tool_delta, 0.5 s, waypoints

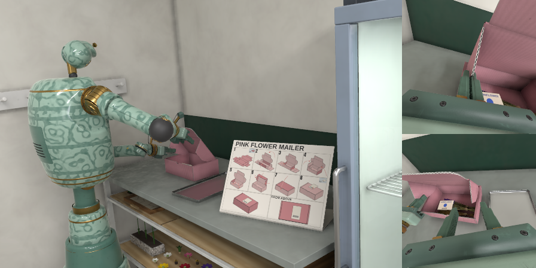R -105 418 1919, 43 58 69, 84 2 -55, 47. L -203 519 2177, 76 24 61, 63 -2 -78, 2. Base. Camera 635, -2 20 98, 100 9 0

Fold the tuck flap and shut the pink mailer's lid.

R553499480537473453521 L500500500500500499498 B500500500
